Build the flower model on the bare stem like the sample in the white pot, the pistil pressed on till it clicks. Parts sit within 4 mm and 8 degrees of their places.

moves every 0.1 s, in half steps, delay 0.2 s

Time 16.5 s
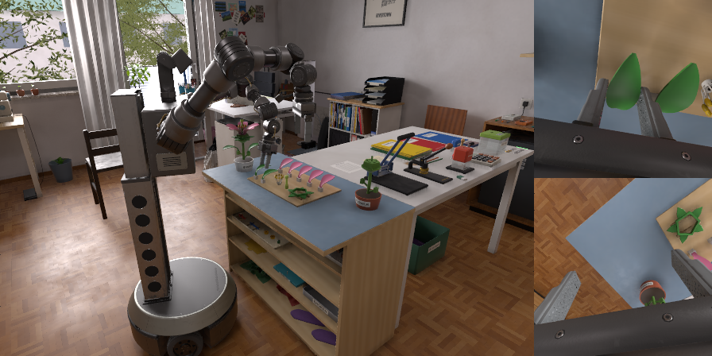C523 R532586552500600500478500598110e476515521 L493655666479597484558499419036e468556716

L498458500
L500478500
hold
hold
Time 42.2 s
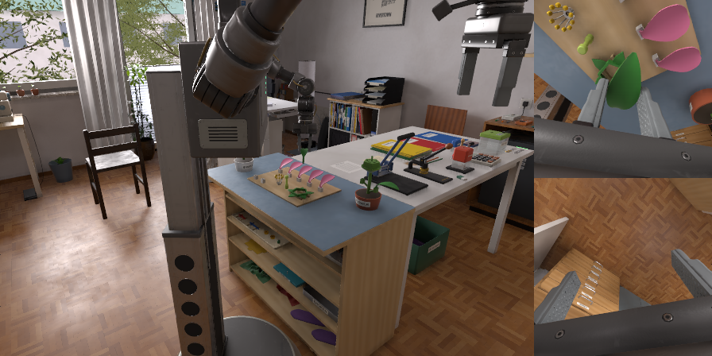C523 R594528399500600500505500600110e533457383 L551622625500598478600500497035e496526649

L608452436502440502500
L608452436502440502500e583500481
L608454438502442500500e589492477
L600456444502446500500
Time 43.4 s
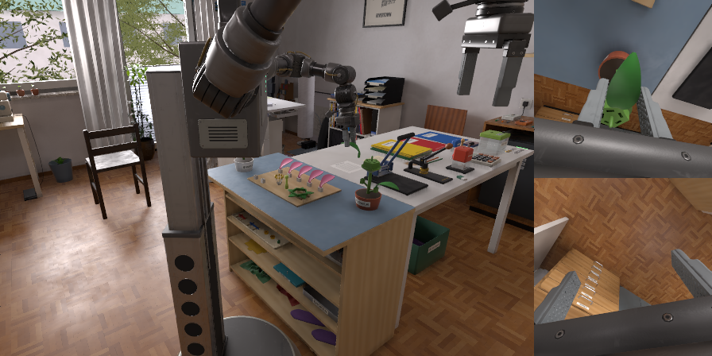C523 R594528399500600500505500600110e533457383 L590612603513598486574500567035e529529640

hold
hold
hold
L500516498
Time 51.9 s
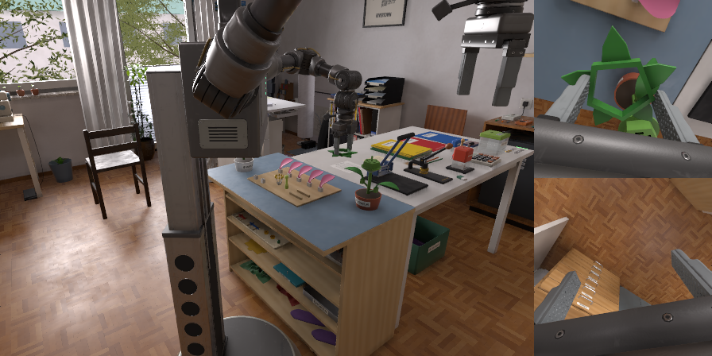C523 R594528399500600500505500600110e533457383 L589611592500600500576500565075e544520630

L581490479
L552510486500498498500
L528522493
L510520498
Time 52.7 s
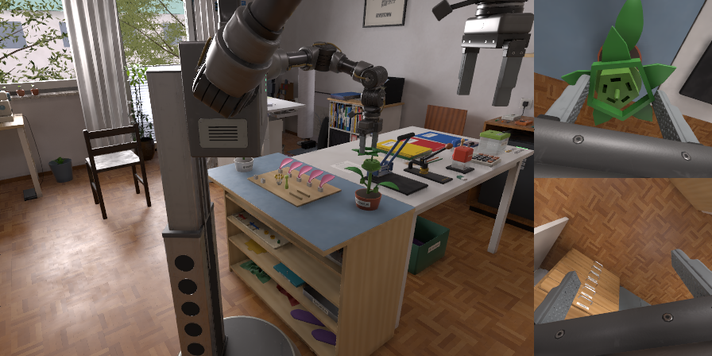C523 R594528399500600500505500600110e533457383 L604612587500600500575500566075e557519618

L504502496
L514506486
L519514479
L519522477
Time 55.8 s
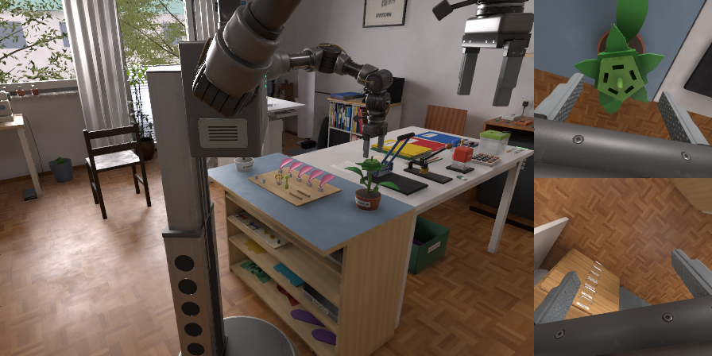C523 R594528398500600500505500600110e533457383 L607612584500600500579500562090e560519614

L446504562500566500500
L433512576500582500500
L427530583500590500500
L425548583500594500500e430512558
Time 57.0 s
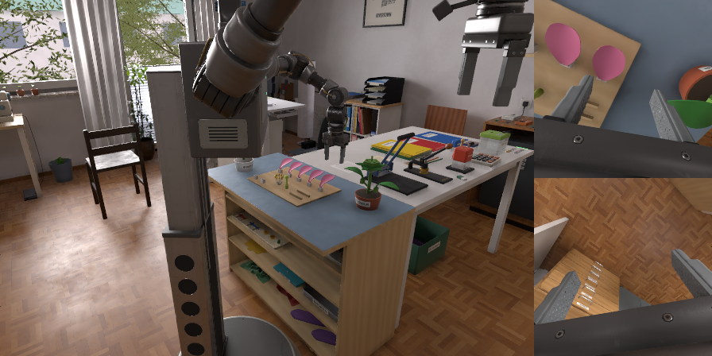C523 R594528399500600500505500600110e533457383 L574638622500600500566500425069e529531639

L498522500
L500508498
hold
hold
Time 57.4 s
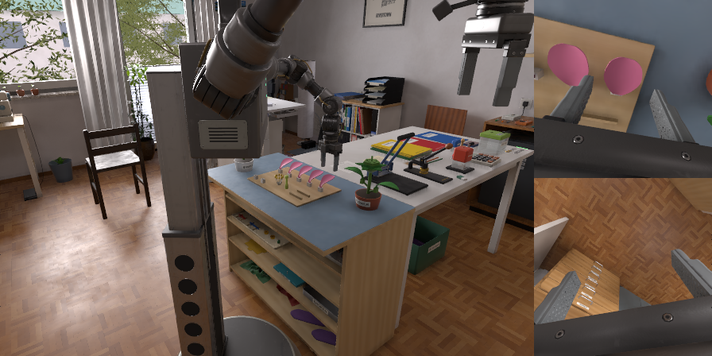C523 R595528399500600500505500600110e533457383 L572645625500600500559500419069e529533639

hold
L498514498
L498530498
L496546498
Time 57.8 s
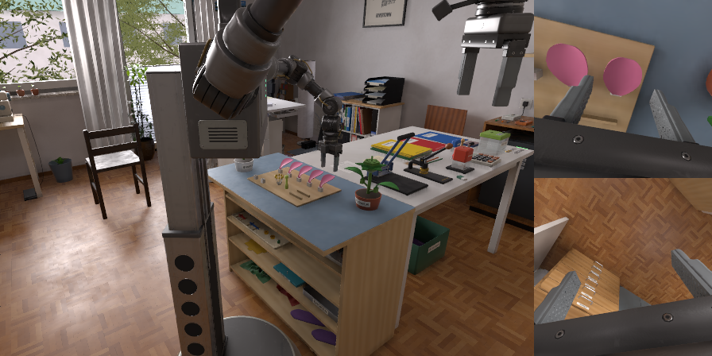C523 R594528399500600500505500600110e533457383 L572646624501600500559499419069e529534639

L498550496
L498546498
L500534498
L500520500
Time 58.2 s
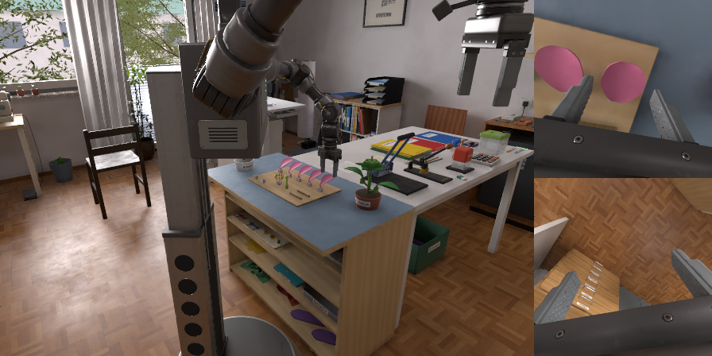C523 R594528399500600500505500600110e533457383 L571655624500600500559500419069e532539637

hold
hold
hold
L498498500502500500475
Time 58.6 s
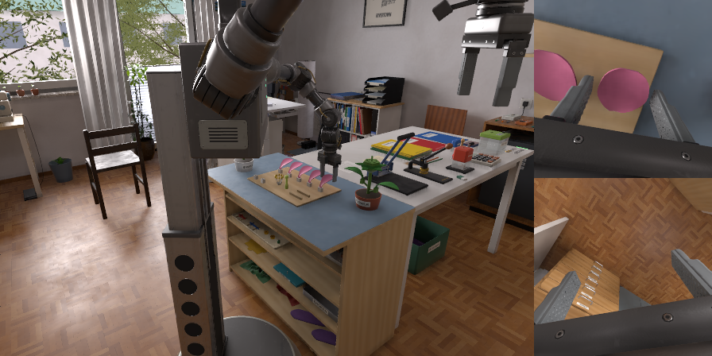C523 R594528399500600500505500600110e533457383 L571658624500600500559499419069e533540636

hold
L500500500
hold
hold
hold
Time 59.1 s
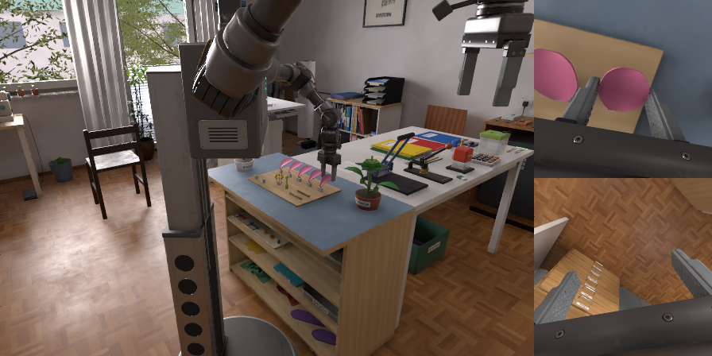C523 R594528399500600500505500600110e533457383 L571658624500600501559500419051e533540636

hold
hold
L500486500500500500494
L502468502
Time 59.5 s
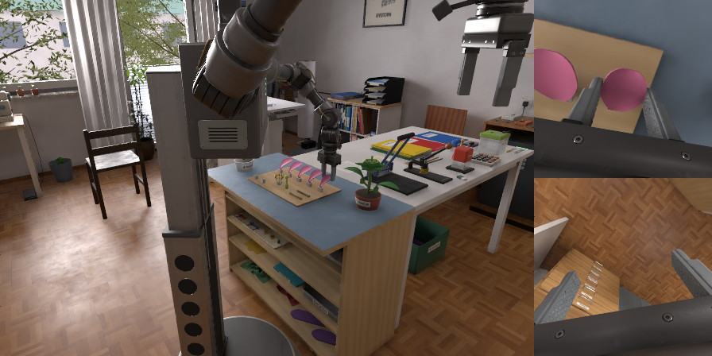C523 R594528399500600500505500600110e533457383 L571658624500600500559500419049e533540636

L502444502
L500422500500504500500
L502398496500512500500
L508386490500520500500
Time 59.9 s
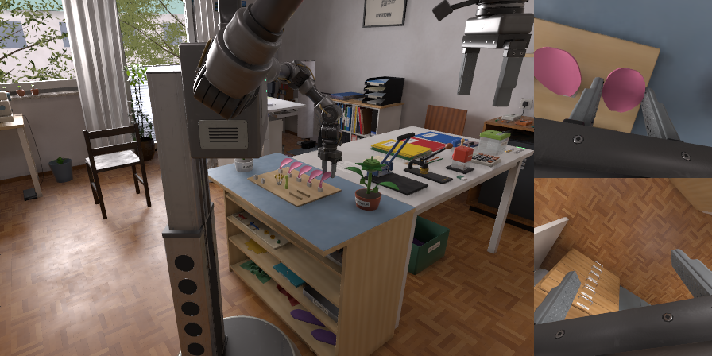C523 R595528399500600500505500600110e533457383 L571650624500600500559500419046e529535639

L517380477500528500496
L527380463500538500508
L538384445502548500500
L550394432502554500500
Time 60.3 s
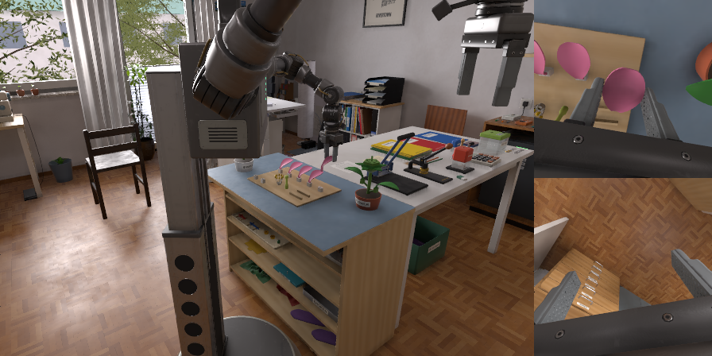C523 R594528399500600500505500600110e533457383 L574627621501600500546500411045e525526642

L559406418500560500500e563452466
L565418410500566498500e574442453
L571436401500572498500e584442441
L572454395500574496500e586456433
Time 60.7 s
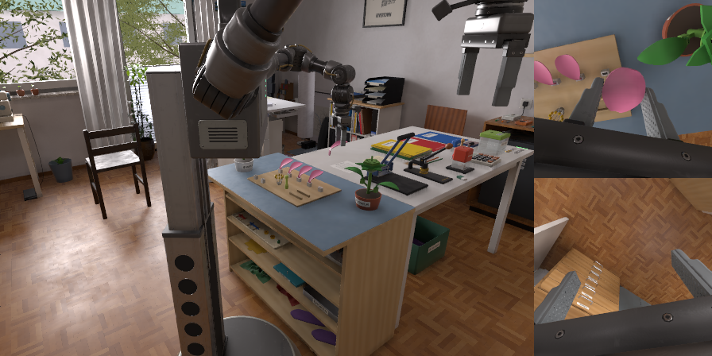C523 R594528399500600500505500600110e533457383 L584607607502600500509500400046e536516636

L578474389500576496500e589470423
L580488389498578496500e585478417
L580498387498580498500
L578500389498578496500
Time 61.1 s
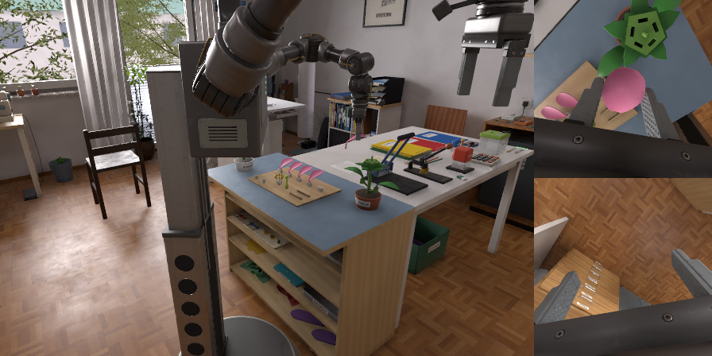C523 R594528399500600500505500600110e533457383 L599599586504600499458501409046e553509621

L570500397498570496500
L559500414498560496500
L544504436498546498500
L529510459498530498500
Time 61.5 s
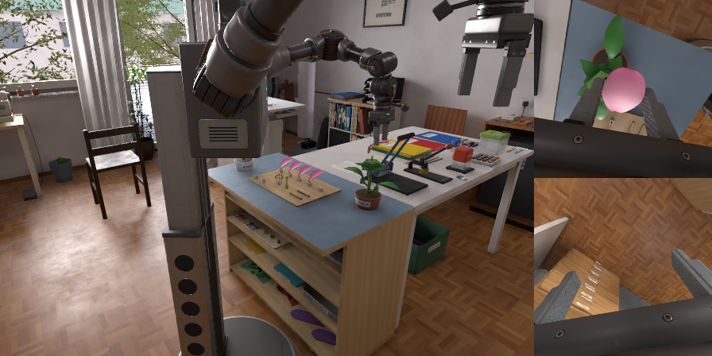C523 R595528399500600500505500600110e533457383 L614599565504600495419500442046e567508602

L515522479498516500500
L504528494
L500520500
hold
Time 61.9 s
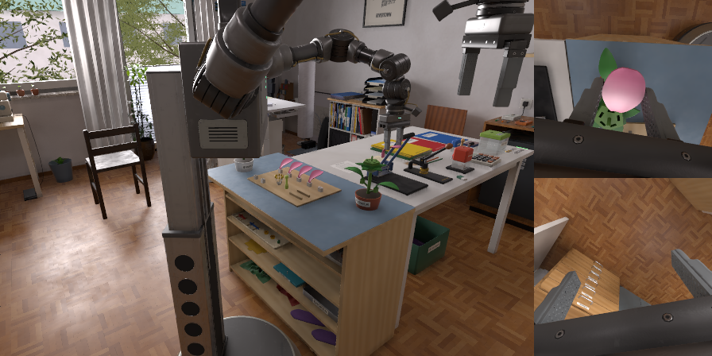C523 R594528399500600500505500600110e533457383 L619602557503600493409500459046e571510596

hold
L498500500
hold
hold
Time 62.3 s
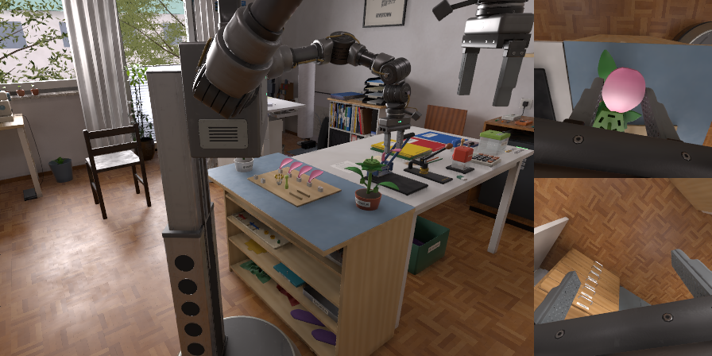C523 R594528399500600500505500600110e533457383 L619603557503600493409500459046e571511596

L494500512498500498500
L489502526
L481502541496500498500
L478504549496500498500
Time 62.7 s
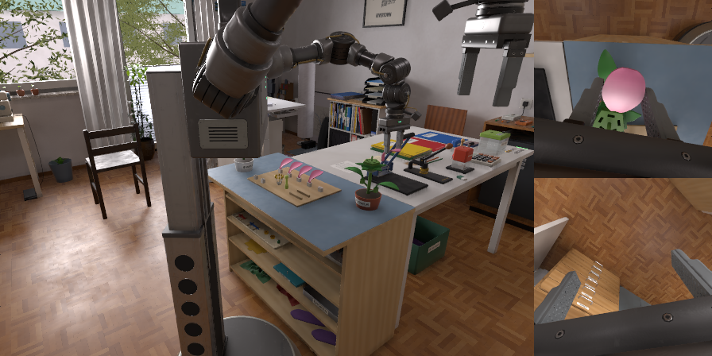C523 R595528398500600500505500600110e533457383 L618604559504600492409501459046e569511599

L481510541
L489516524
L494520510
L498520502
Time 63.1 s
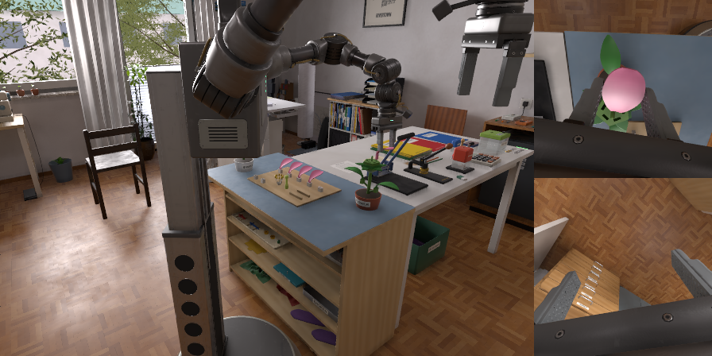C523 R594528399500600500505500600110e533457383 L615606567505599490409501459046e565512606

L500518498
L500518498
L500520500
L500522502
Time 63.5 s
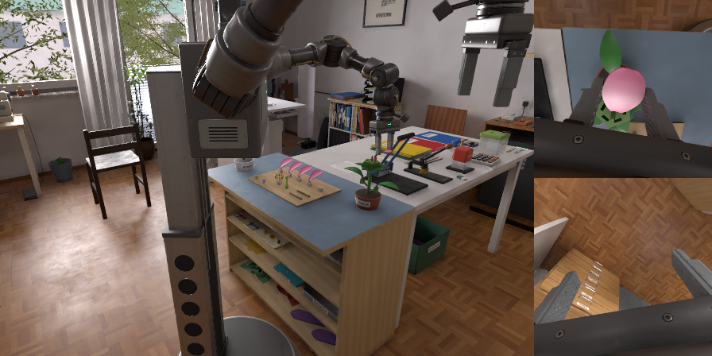C523 R595528399500600500505500600110e533457383 L615609567505599491409500459046e566514606

L500514500
hold
hold
hold
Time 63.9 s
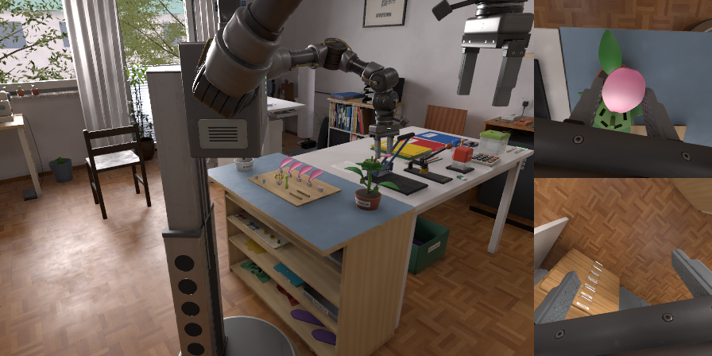C523 R595528399500600500505500600110e533457383 L615612567505599491409500459046e566516606

hold
hold
L500500500498500500521
hold
hold
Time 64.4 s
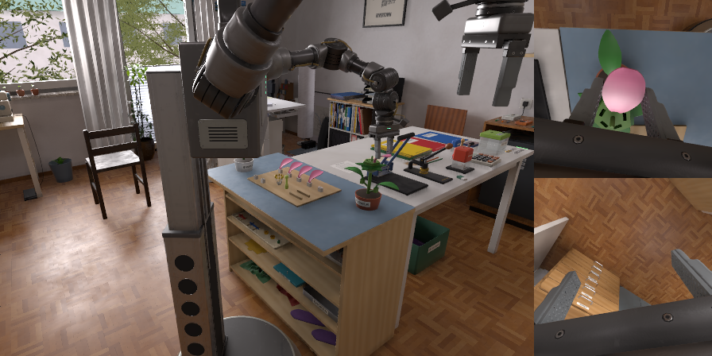C523 R594528399500600500505500600110e533457383 L614612567505599490409500459046e566516606

hold
hold
hold
hold
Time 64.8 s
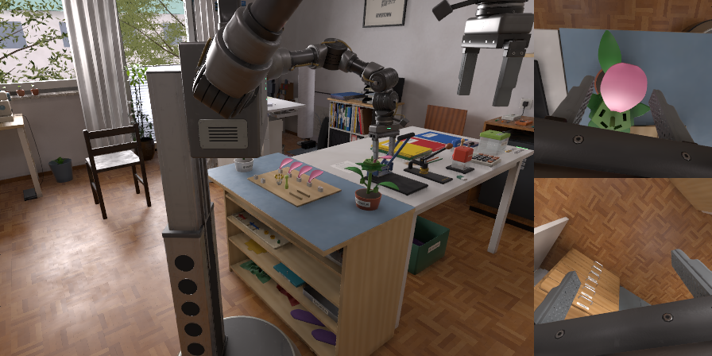C523 R594528399500600500505500600110e533457383 L615612567505599490409500459067e566516606

hold
L498484502
L496468504500498500500
L492452514502494500500
L483450525502486500503
L470466545502472500500
L456496562502460502500
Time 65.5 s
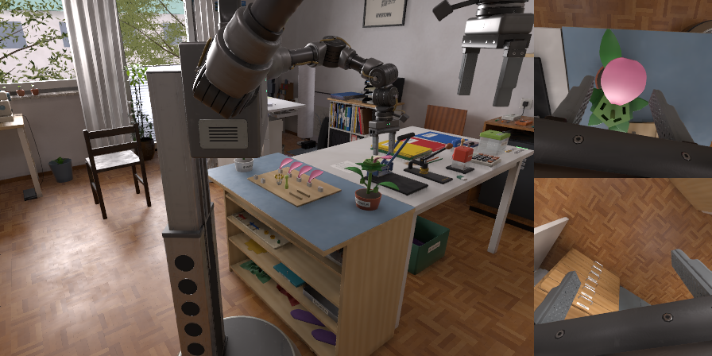C523 R595528399500600500505500600110e533457383 L614606569505599491410501456067e563512610

L441520582502446504500
L431532594502436504500
L427540601502430504500
L425544601502430504500
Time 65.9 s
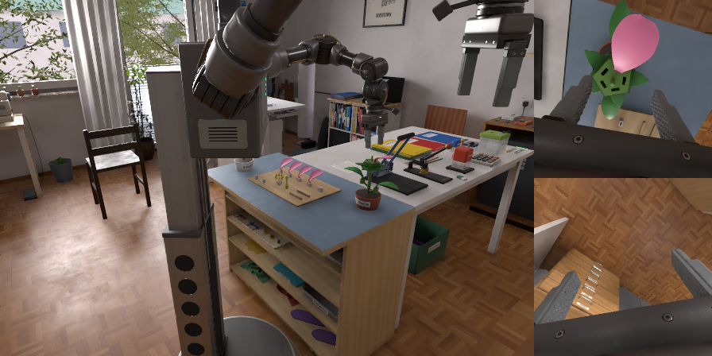C523 R594528399500600500505500600110e533457383 L604605582506600494428500431070e552514622

L425550599502430504500
L427554597502432504500
L429560595500432504500
L431560594500434504500
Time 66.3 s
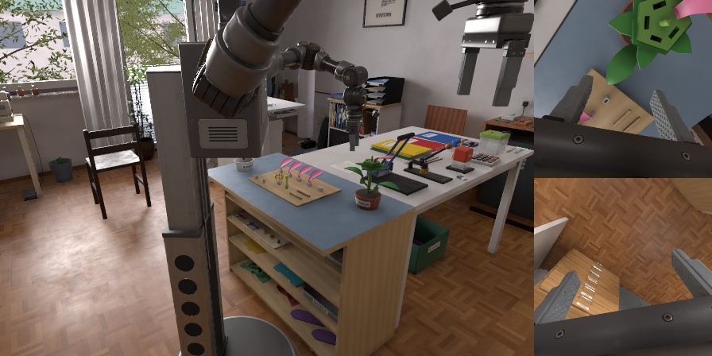C523 R594528399500600500505500600110e533457383 L587616605505600499475500403070e537521635

L429562597500432504500e433522534
L429560595500432504500
L429560593500434504500
L433558586500438504500
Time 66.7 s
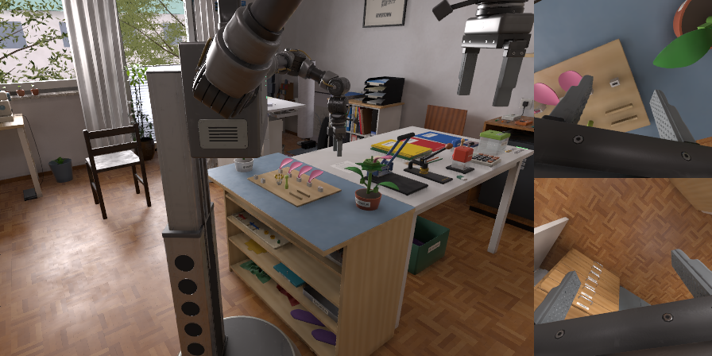C523 R595528399500600500505500600110e533457383 L575627622503600500516500401070e523526642

L444558572498450502500
L460556553498462502500
L477548531500478502500
L490538512500490500500
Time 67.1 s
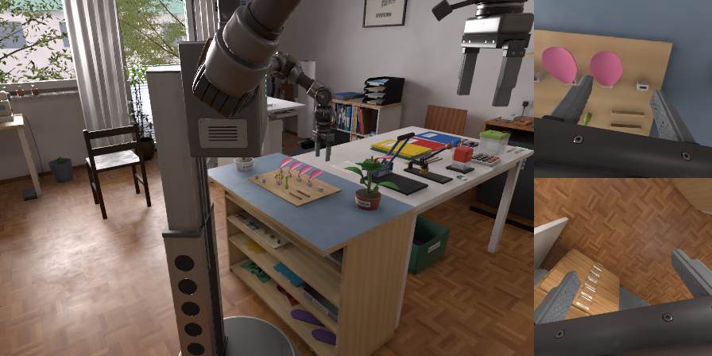C523 R594528399500600500505500600110e533457383 L563639638501600500553500415070e516530645

L498522502
hold
hold
hold
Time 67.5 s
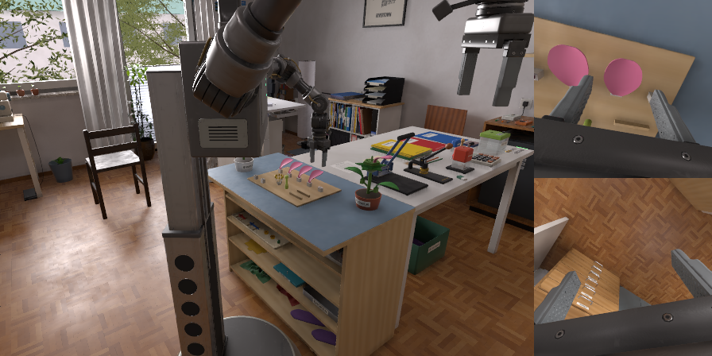C523 R595528399500600500505500600110e533457383 L561646641500600500559500419070e517532645

hold
L500514498
L496530496
L494544494500502500500
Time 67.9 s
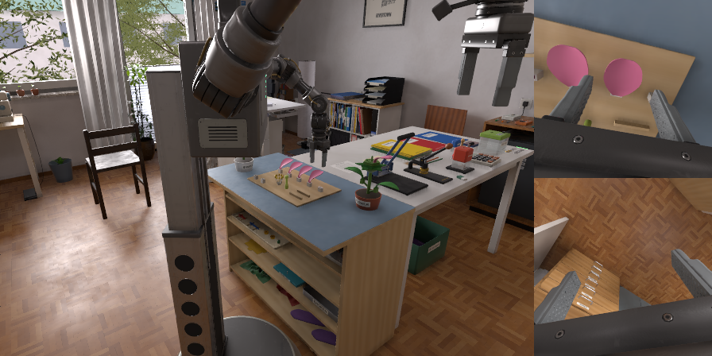C523 R594528399500600500505500600110e533457383 L560646641500600500559500419070e517533644

L494550496
L498546498
L498534500
L500520498
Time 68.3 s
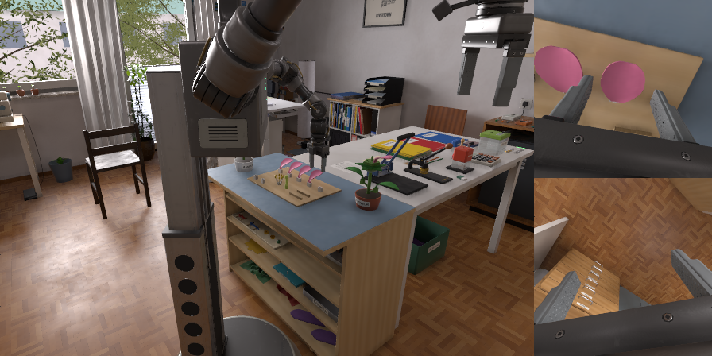C523 R594528399500600500505500600110e533457383 L559656640500600500558500419070e521537642

hold
hold
L500498500
L500498500500500500474
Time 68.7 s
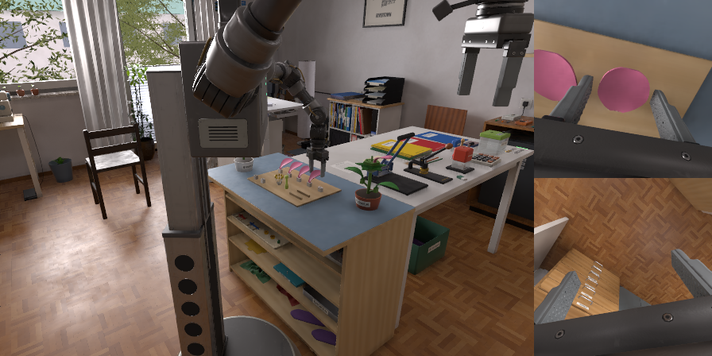C523 R594528399500600500505500600110e533457383 L559658640500600500558500419070e522539642

hold
hold
hold
hold
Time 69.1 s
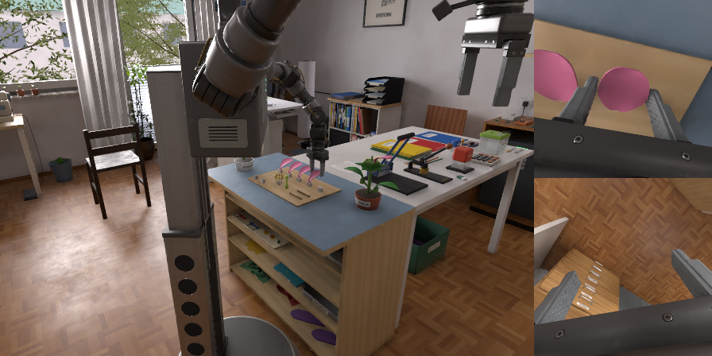C523 R594528399500600500505500600110e533457383 L559658640500600500558500419051e522539642

hold
hold
hold
L500488502500500500496
L502470502500500500505
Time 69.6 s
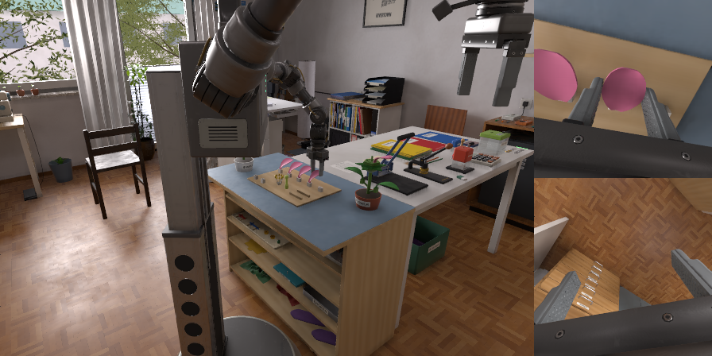C523 R594528399500600500505500600110e533457383 L559658640500600500558500419047e522538642

L502446502
L500428500
L500418498502502500507
L506418496502504500500
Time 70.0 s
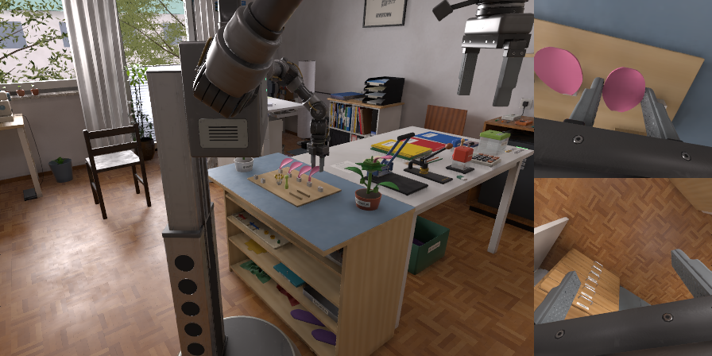C523 R595528399500600500505500600110e533457383 L560649640501600500558500419045e517534644

L521428485500506500500
L539440473500508502500
L559442456500512500500
L576434445502514500500
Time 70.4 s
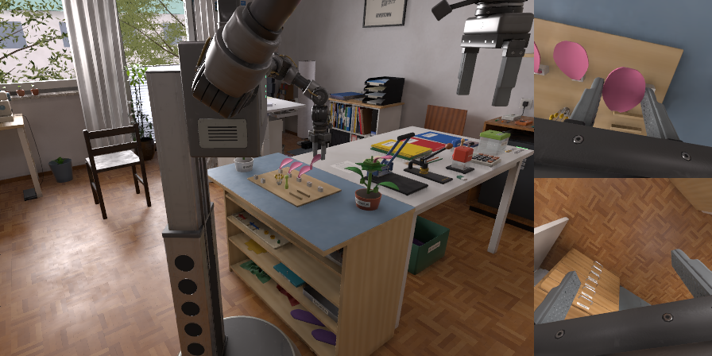C523 R594528399500600500505500600110e533457383 L563634637501600500555500416046e514529646

L584428439502516498500
L586424437500516498500
L586424435500516498500
L586426437502516498500e577464459
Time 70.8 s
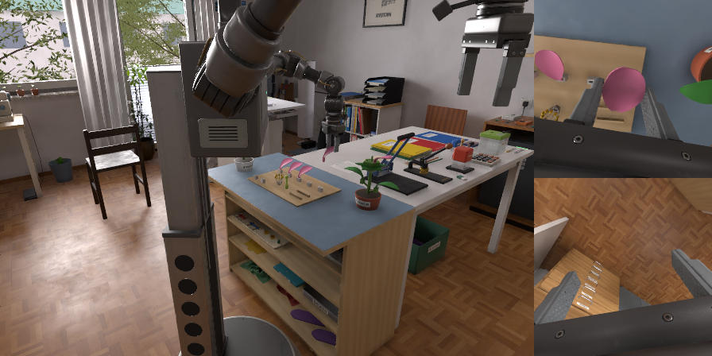C523 R595528399500600500505500600110e533457383 L580620626502600501546500411046e525526642

L588428435502518498500e580448451
L590430433500518498500e580448445
L594440431500518498500e584446433
L600452426500518498500e589454421
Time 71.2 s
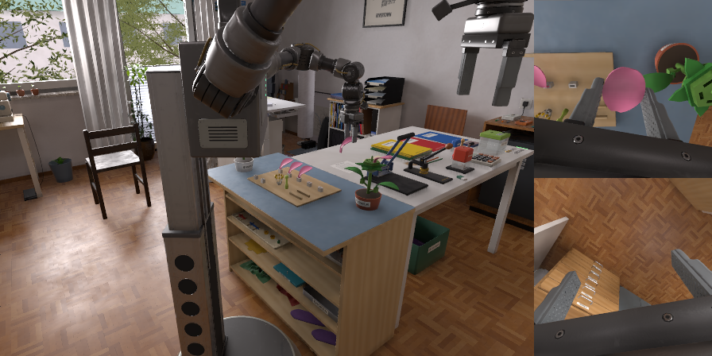C523 R594529399500600500505500600110e533457383 L597605613504600501535500406046e541517632

L604470426502518498500
L603482424502518496500
L600492426502518496500
L592496433500518496500
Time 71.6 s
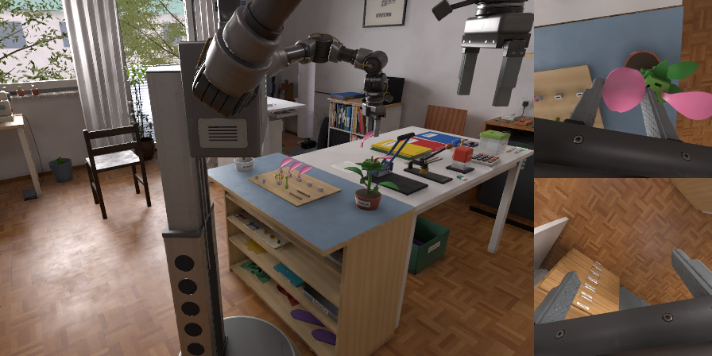C523 R594528399500600500505500600110e533457383 L617598598505600501523500403046e558511615

L574506445500514498500
L557516458500512498500
L533528475
L516530489
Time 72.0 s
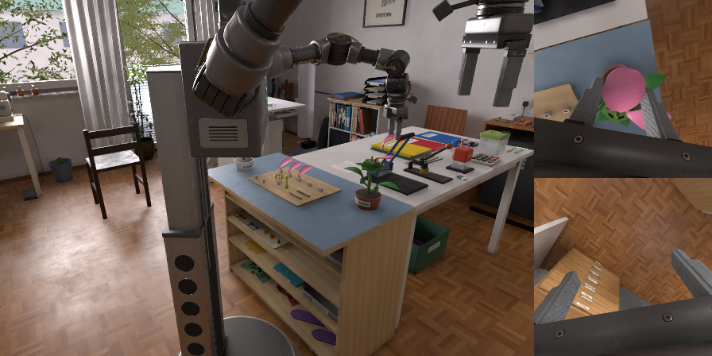C523 R595528398500600500505500600110e533457383 L634600586506600501512500401046e570513597

L502522500500500498500
hold
hold
hold
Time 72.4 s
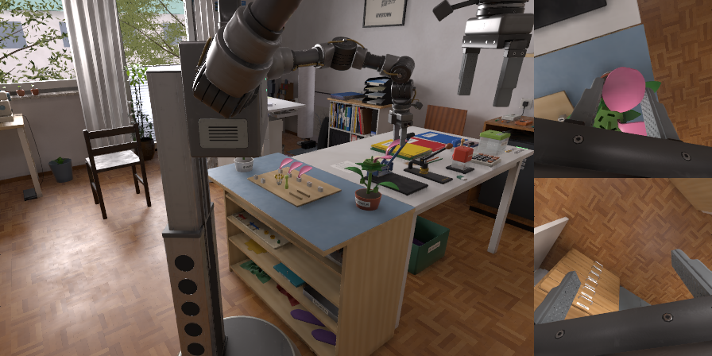C523 R595528399500600500505500600110e533457383 L635604585507600501511500401046e572516595

hold
hold
L488500498
L474502497500500498500
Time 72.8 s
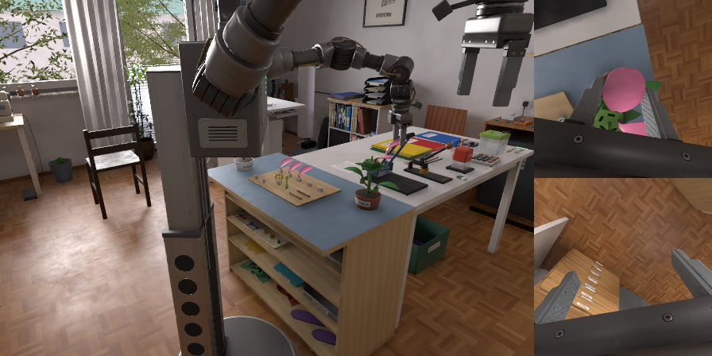C523 R595528399500600500505500600110e533457383 L635603585507600501511500401046e572516595

L456502496500500496500
L448504496500500496500
L456508496500500496500
L472516497
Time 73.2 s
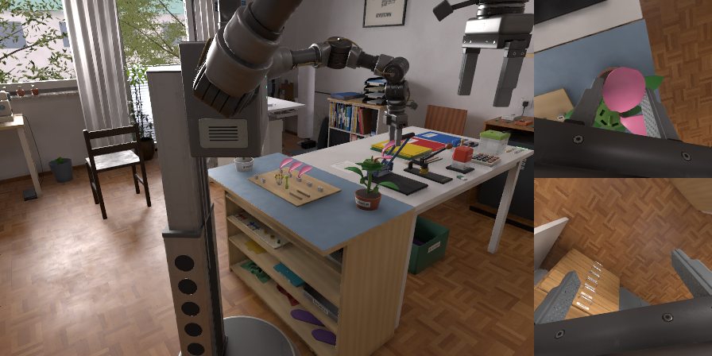C523 R595528399500600500505500600110e533457383 L628604584510600501511500401046e567515604

L488520496
L498520498
L502520500
L500520500
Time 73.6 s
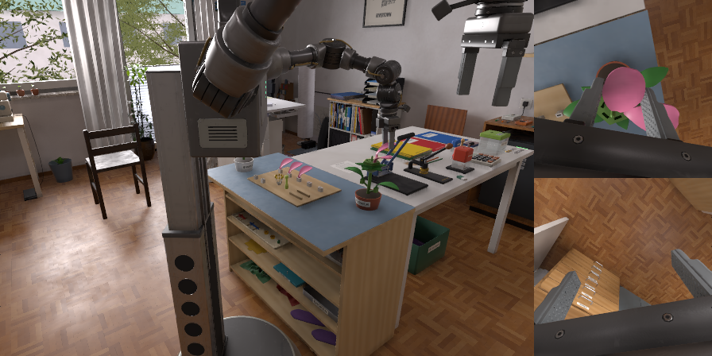C523 R595528399500600500505500600110e533457383 L624607584510599501511500401046e565517607

L498522500
L498520500
hold
L500506500
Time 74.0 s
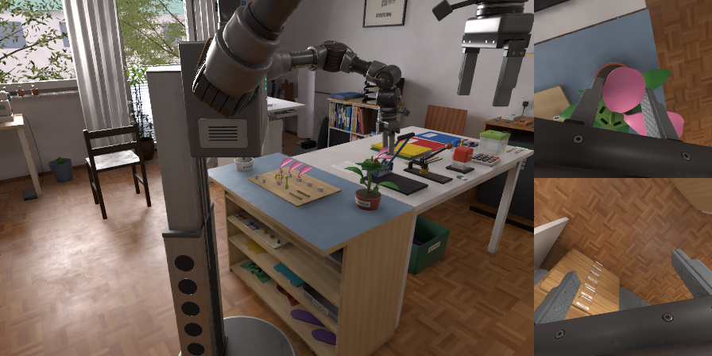C523 R594528399500600500505500600110e533457383 L624612584511599501511500401046e566519607

hold
hold
L500498500
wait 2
L500498500
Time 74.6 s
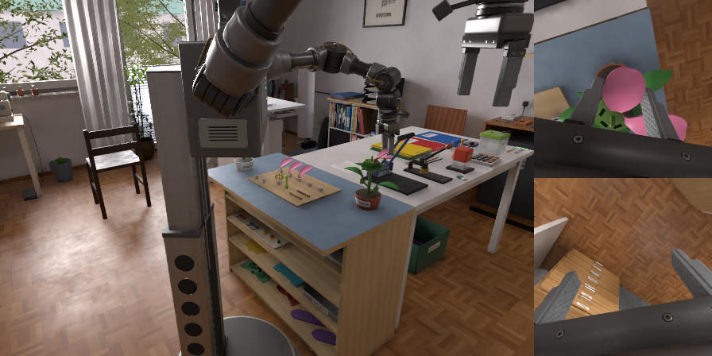C523 R595528399500600500505500600110e533457383 L624612584510599501511500401046e566520607

hold
hold
hold
L500500500500500500521
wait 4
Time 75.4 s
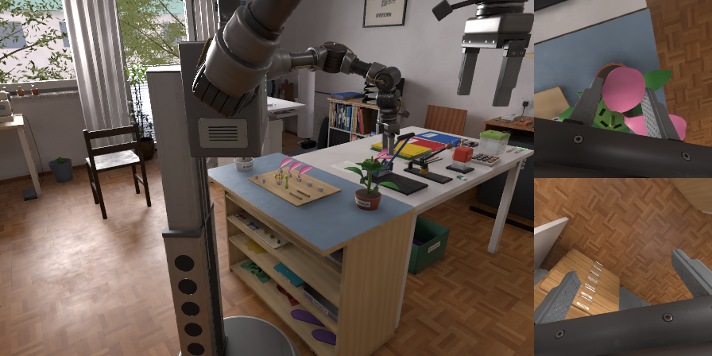C523 R594528399500600500505500600110e533457383 L624612584510599501511500401061e566519607

hold
hold
hold
L498484500
